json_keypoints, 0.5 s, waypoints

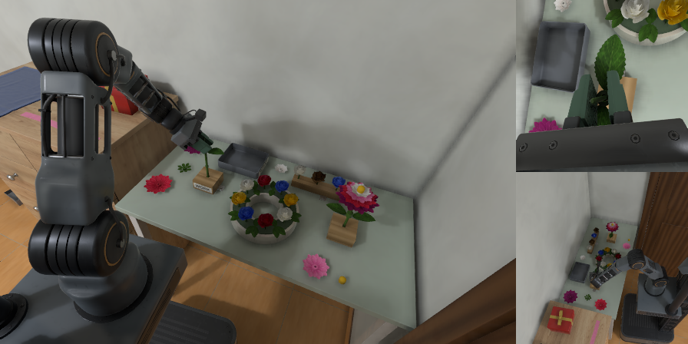R 510 -26 179, 18 -69 -71, -98 -17 -8, 16. Camera -111 -340 720, 71 16 -69, 26 -96 5
{"arm": {"points": [488.7, 56.4, 263.4, 527.2, -22.8, 180.1, 492.3, -28.9, 177.2]}}

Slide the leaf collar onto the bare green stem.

{"arm": {"points": [495.0, 57.6, 257.4, 528.3, -22.3, 172.4, 493.7, -28.3, 171.8]}}
